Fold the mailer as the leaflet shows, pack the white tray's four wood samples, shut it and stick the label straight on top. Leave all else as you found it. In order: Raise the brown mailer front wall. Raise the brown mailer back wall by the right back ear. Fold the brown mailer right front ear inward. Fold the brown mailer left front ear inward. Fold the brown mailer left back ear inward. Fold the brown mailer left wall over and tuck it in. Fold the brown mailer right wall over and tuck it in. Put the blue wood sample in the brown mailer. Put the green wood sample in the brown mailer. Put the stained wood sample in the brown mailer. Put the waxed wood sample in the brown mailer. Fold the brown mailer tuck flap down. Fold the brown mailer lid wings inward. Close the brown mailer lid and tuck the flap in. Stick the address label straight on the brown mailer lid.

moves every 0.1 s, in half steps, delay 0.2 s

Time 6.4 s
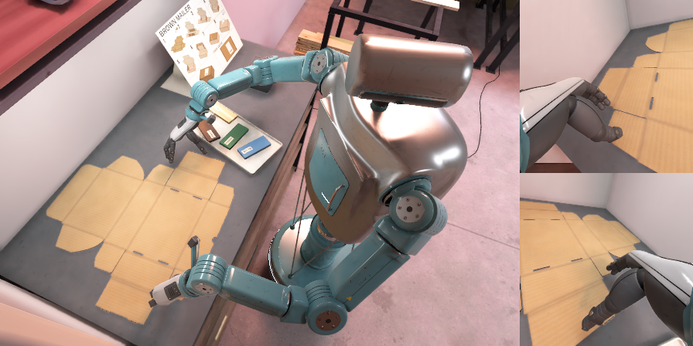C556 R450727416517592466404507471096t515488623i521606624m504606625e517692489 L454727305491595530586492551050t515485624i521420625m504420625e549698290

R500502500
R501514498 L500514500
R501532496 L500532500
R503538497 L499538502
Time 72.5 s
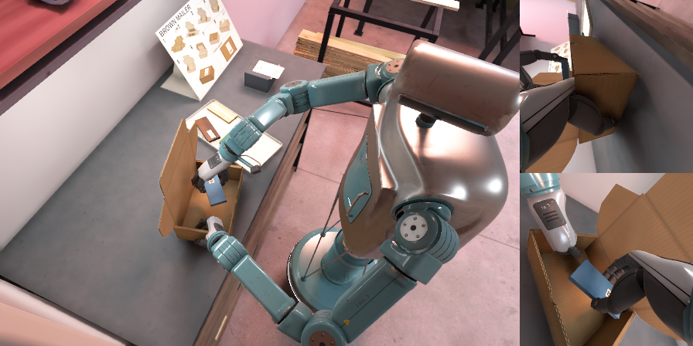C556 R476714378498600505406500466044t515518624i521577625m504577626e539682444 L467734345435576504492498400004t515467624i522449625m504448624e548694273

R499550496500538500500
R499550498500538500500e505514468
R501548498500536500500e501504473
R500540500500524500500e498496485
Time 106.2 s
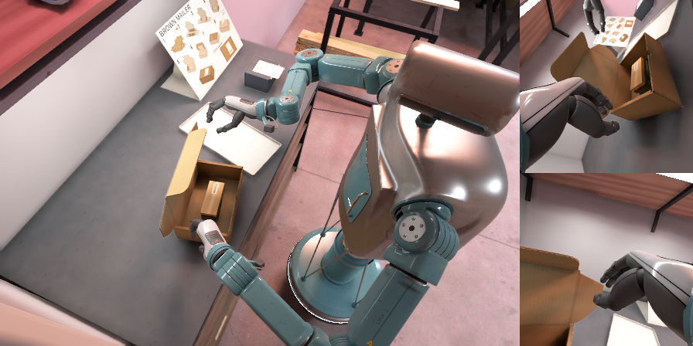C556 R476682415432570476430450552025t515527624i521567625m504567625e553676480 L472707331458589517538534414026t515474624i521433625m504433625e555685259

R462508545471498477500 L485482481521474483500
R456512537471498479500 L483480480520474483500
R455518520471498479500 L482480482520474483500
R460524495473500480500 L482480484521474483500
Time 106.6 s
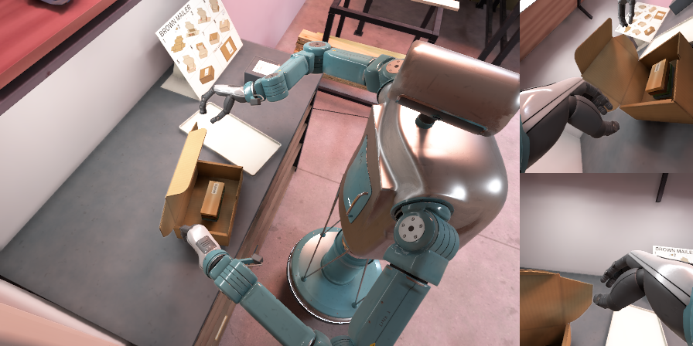C556 R470684424445573460423474559026t515527624i521568625m504567625e558673487 L469703327465591524558541430026t515474624i521433625m504433625e556685258

R470520481478500483500 L482482484521474483500
R486514483488500490500 L480480484521474483500
R496506493 L479480488521474483500
R499504496 L480480490521474483500
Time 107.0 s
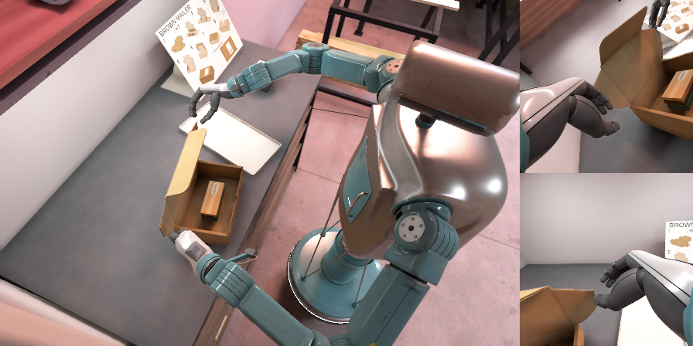C556 R462688424456571445421498561026t515527624i521568625m504567625e555673484 L465699323472590532575542449026t515474624i521433625m504433625e556685259

R500504494 L479482488521474485500
R500504494 L478482490521474485500
R500504494 L477482491521474483500
R500504494 L475482493521472483500
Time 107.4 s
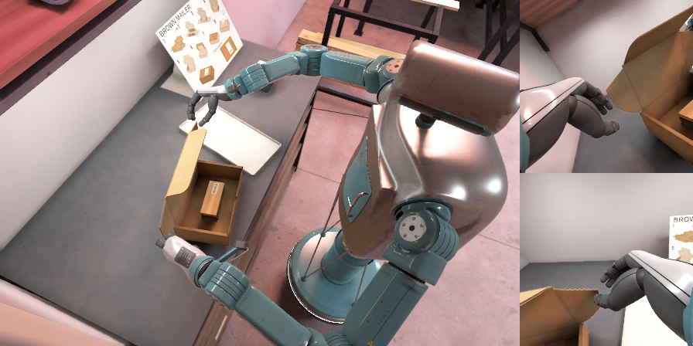C556 R461689423456571444421500561026t515527624i521568625m504567625e554674483 L461695321475588541588538472026t515474624i521433625m504433625e554685261

R498504493 L474484497521474483500
R498504493 L475484499521474483500
R499504496 L475484501521474483500
R499504496 L476488505519474485500
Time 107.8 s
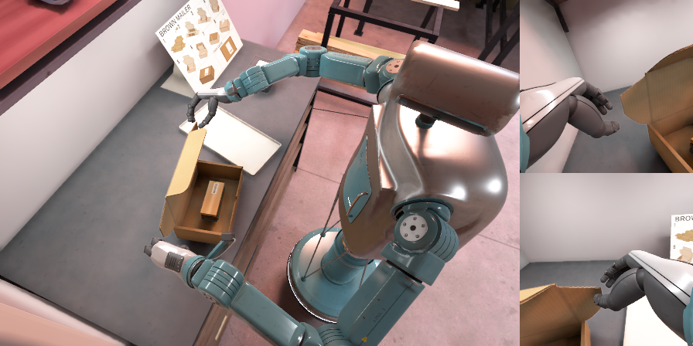C556 R461690421456571444421500561026t515527624i521568625m504567625e554674482 L456691320477583551596529495026t515474624i521433625m504433625e550686264

R500504494 L478490510519474485500
R500504492 L480496517521474483500
R500502492 L484500520521474483500
R498502493 L491506524521474483500
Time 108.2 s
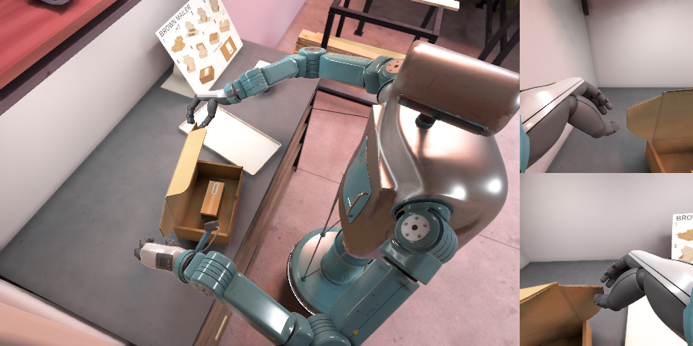C556 R461690420456571444421500561026t515527624i521568625m504567625e553675481 L451688321476578558597516518026t515474624i521433625m504433625e545687269

R497504495 L498510529517478486500
R499504496e498494499 L502514530508488494500
R500504494t500504500i500497500m500496500 L504516530t500495500i500505500m500505500
R500502494 L506518531
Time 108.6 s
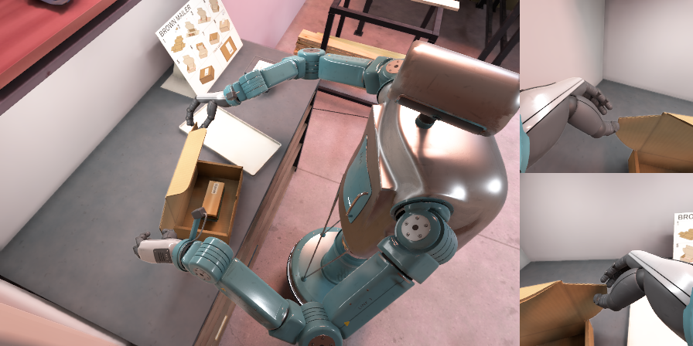C556 R461691419456571444421500561026t515527624i521568625m504567625e553675480 L448688327474571565593501536026t515474624i521433625m504433625e542689275

Rt500504500i500497500m500496500 L503516526t500495500i500505500m500505500
R499502498t500504500i500497500m500496500 L502508515t500496500i500505500m500506500
Ri500497500m500496500 Lt500496500i500505500m500506500
Rt500504500i500497500m500496500 Lt500496500i500505500m500506500
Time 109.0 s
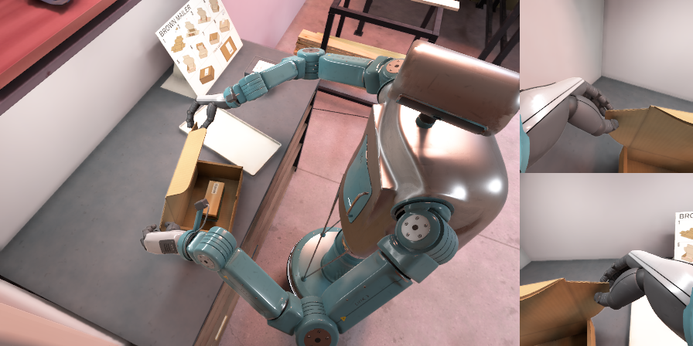C556 R461692418456571444421500561019t515530624i521565625m504563625e552675480 L449692333473571565593500538017t515469624i521438625m504438625e542692278

Rt500504500i500496500m500496500 Lt500495500i500505500m500506500
Rt500504500m500496500 Lt500495500i500505500m500501500
R502500501500506500500t500499500i500496500m500496500 L502500501500494500500t500500499i500506500
R507500498500518500500i500496500m500501500 L506500502500482500500t501494498i499503499m501505498
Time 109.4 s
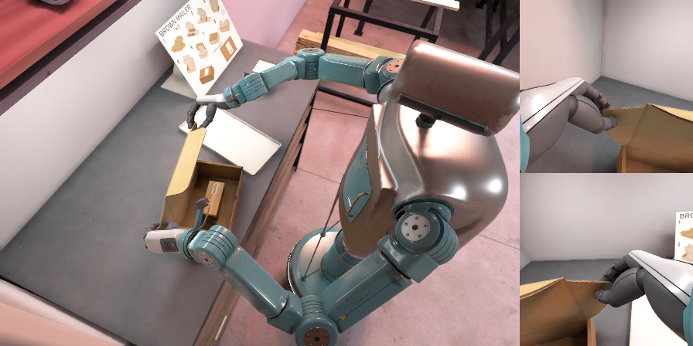C556 R460692417456571444421500561011t515534624i521561625m504559625e552675479 L449692334473571565593500538007t515466625i521444626m504444626e542692279

R510500495500528500500m500501500 L510502501501472498500t502482493i499510495m501510496
R512500493500532500500i500496500 L514500502501466498500t504470487i498516491m501514494
R512500493500534500500i500496500 L513500504500466500500t505467484i499517490m501515492
R510502493500534500500i500496500 L512500503500466500500
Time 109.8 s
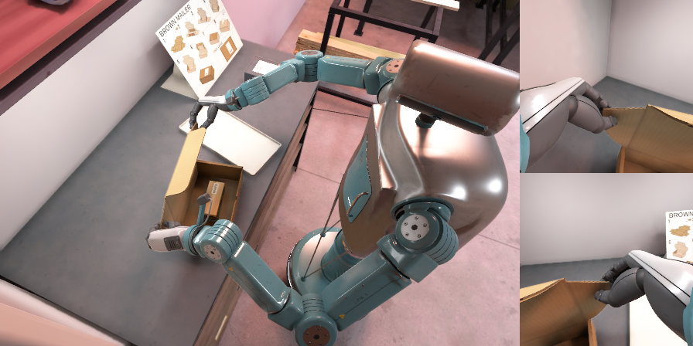C556 R461692417450570449429500570009t515533624i521556625m504559626e551676477 L450692334466571562588500548002t515464624i521450624m504444626e542694280

R510502493500532500500t500505499m500497499 L512500503500468500500i497515492m499516492
R510500493501532498500t502516495i500492496m500493497e478500462 L512500503500468500500i499517491m498516491
R510500495501528498500t503527489i499486492m501489495e480496467 L510500503500472500500t509471486
Rt505532485i499483491m501487494 L504502499500484500500
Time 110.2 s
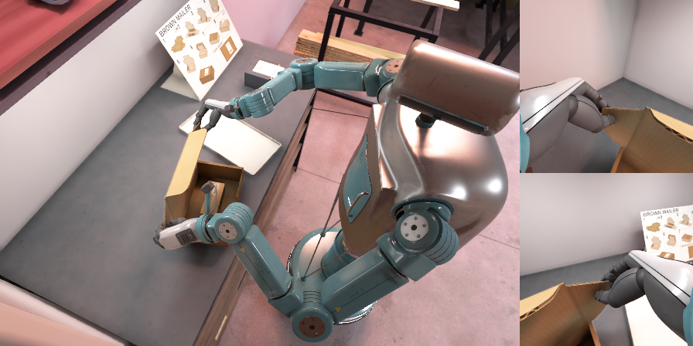C556 R463692416439570463448500585008t515533624i521553625m504559626e547679470 L452692334452571552573500568000t512460623i520450624m506444627e542697286

Rt506532485m501486493
Lt511470485m495516490
Ri500485492
hold
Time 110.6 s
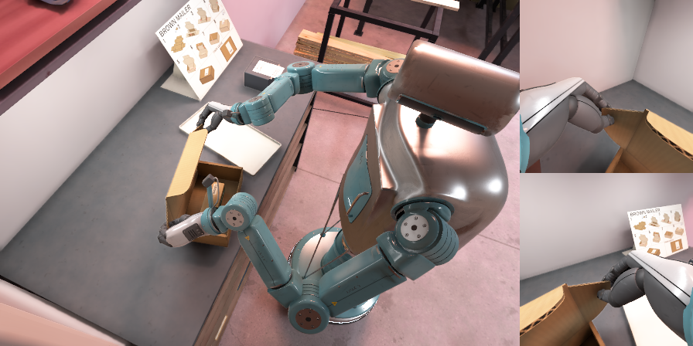C556 R465692415436571470458500591001t512537623i519549623m505558626e544678465 L454692334446570546564500577000t511460623i520451623m510445626e541698290

R509500496502504501500 L512500501t512470485m496517490
R525500486502508501500 L527502506500498500500
R532500476 L534502512
R528500468 L534502520e503506503
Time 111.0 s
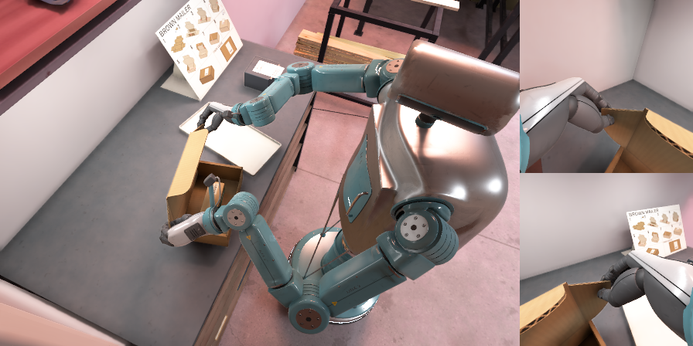C556 R466692415435571472460500591000t513538623i521549623m505558625e544678465 L455692334446570546564500577000t511460623i520450623m507445626e541699290

R521502462t508527487m499486493 L529502529t513470485m500515492
R515502456 L525502536m500512494
R509502453t508526487i498482491m500488494 L519502541
R503502453i498482490m502491495e487498465 L514502544t507468484i500519490m499508496
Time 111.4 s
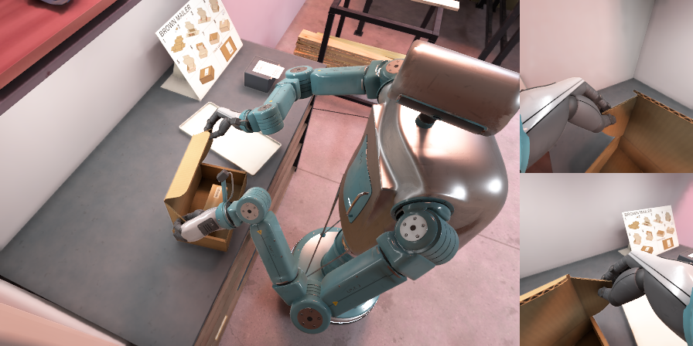C556 R472692409434571473462499592000t514540622i522551624m503556624e543680461 L462692338445570545563500578000t516461624i520449624m506450624e543701290

R499504454i498480490m502494497e487496467 L513504543500502500500t504469484i500521489m501503498
R498506458499498502500i499479489m501497499 L513508543t502471485i500520490
R509516467499496504500t503528486i499480491m500499500 L522518533503506503500
R524528474498494506500 L531530521505508506500t499474487i500523489m502506497
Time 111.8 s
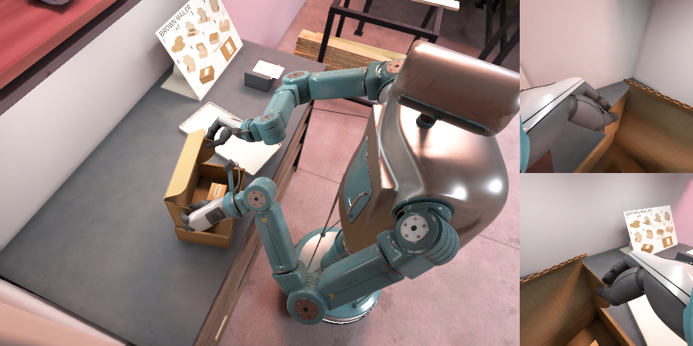C556 R473692401434570475463499593000t519539623i520553625m505550622e541680454 L465692344443570543561502579000t522459623i520445625m503450624e542702295

R531536478498494506500t500526487i499477489 L536540512503508505500t497476488i499526488m502509496
R531540480500492506500 L532544511503508505500e538524476
R528546481500492506500t498524488 L530548511503508503500t497473486m500511494e538522476
R525548484498492506500 L528550512503508503500e540522478
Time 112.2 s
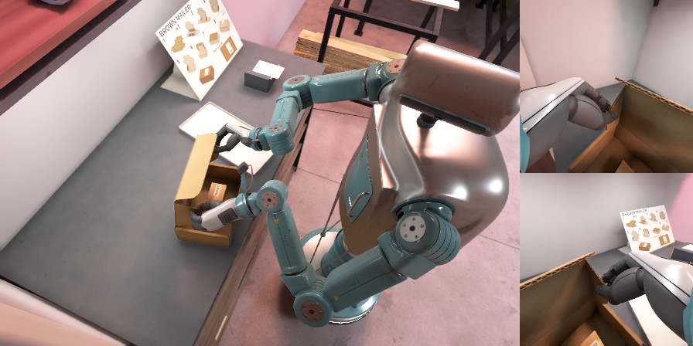C556 R478695399429566476464496593000t521541622i520557626m504552623e542683453 L471695345438566542560505580000t523457622i521441626m505448625e547706294

R523548486499492504500 L524550511503508503500
R521548485499494504500t497523488i500474487m500496497 L522550510503508503500t497472485m502506496
R517550486499494504500e527538500 L520552510503508503500
R513550489498492506500t496523489m500497498e535546500 L516550509503508505500t498476488i497523490m501504498
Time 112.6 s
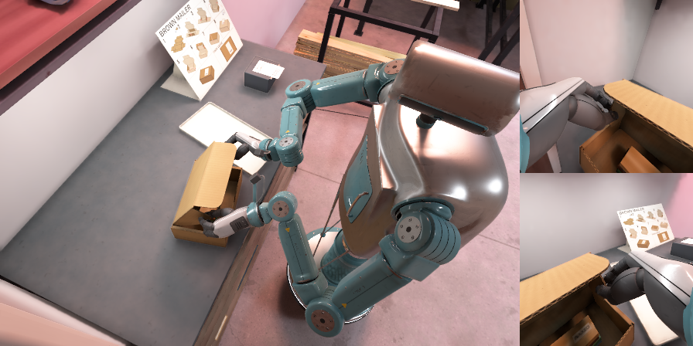C556 R484704398425562476464492593000t520542622i519558626m504552623e545689454 L477704345435562543560508580000t523458623i523441626m503452623e555710289

R511538499e536542506 L508536500t498489496i498510497m500502499
R507522510500494500500m501499500e531532515 L501522488t500501500i501499500m499501500
R503510511t496523488i497470484e521518514 L498510485t500502500i502498500m500500499
Lt500502500i501497500m499499500
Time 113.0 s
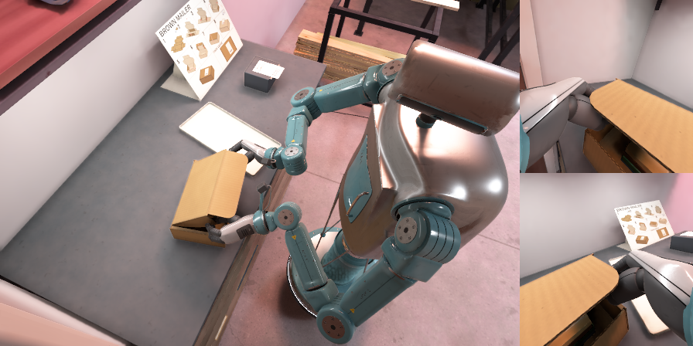C556 R487711398423559476464491593000t519541623i521557626m504551622e551697454 L479711344433559545561509579000t523458623i520442626m504450624e562713286

Lt500502500i501497500m499498500
Lt499504500i501495500m499495500
Rt496525487i497473485m500499500 Lt496510501i500493499m499485501
Lt494509501i499494499m499486500
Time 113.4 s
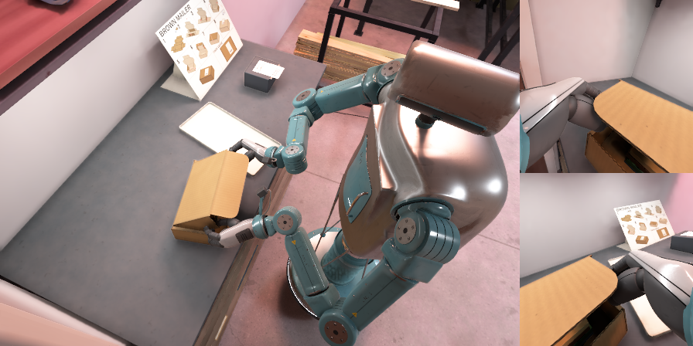C556 R487711399423559476464491593000t519540623i522555625m505551622e554700455 L479712343434560546562508578003t523461623i522438626m503449624e564712283

Lt494507501m502487501
L498500501i499501500m502496501
Lt498502500m502500501
Rt496524488m500499500
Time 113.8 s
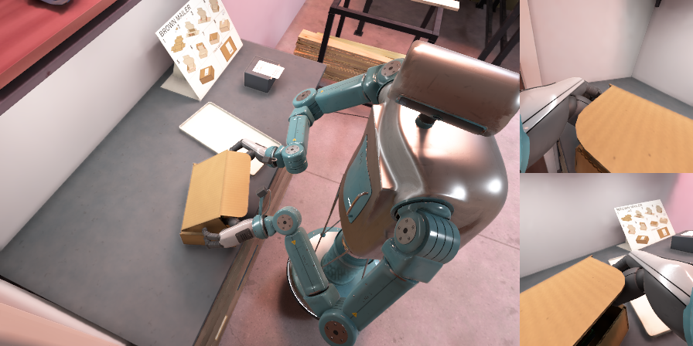C556 R487711399423559475463491593000t518540622i521555625m505551623e554700455 L479712343434560546563508578023t517470624i522432625m503433624e564712283

Li500502500m500502500
Lt499500500
R500506500501500498500 L513500499i500502499
R501506498501508498500e503510482 L542498498i500503499
R501506498501512498500e503514474 L568496495
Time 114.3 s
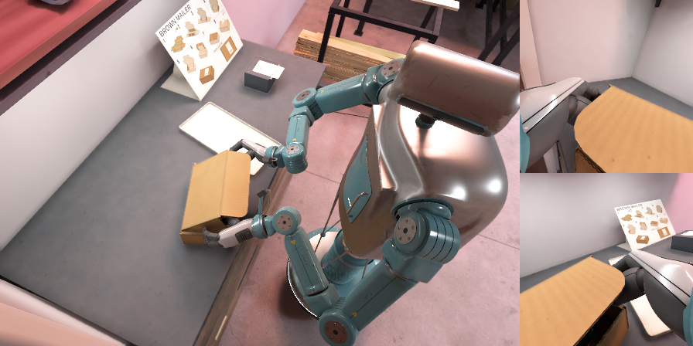C556 R487711399423559475463491593000t518540622i521555625m505551623e554700455 L479712343434560546562508578023t516472624i521433626m504435625e563712283

L579496494i500502500
L567498484e540498470
L542498456i500500501e537478444
Rt495524488i497473485m499500500 L520498429i500499500e537458421
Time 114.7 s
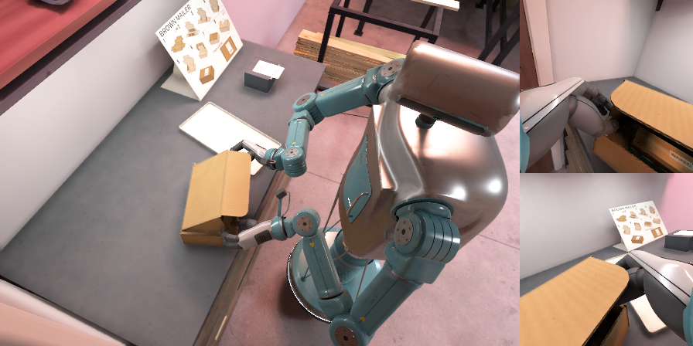C556 R487711399421558480469491595000t517541622i521554625m505552623e554701452 L493711342434559547563508578021t515472624i521436625m504435625e570714280

L511498418e538446413
L509498432e531446428
L504498464
hold
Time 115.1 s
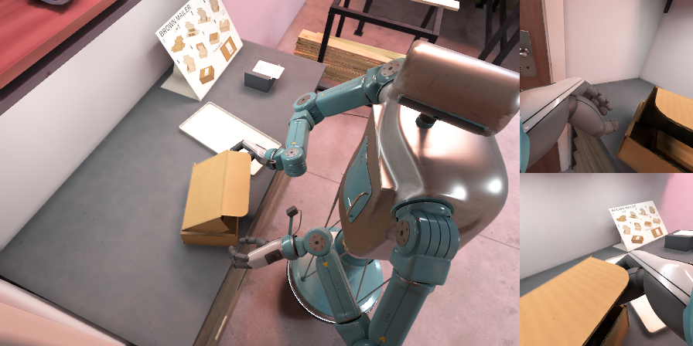C556 R487711399421558480469491595000t517541622i522554625m504552623e554701452 L498711327434559546563508578022t515472624i521435625m504435625e579706265

hold
L474470495497514495500t500503500i500497500m500497500
L453436491497528489500t500508500i500492500m500492500
L445418497496534486500t500513500i500487500m500487500
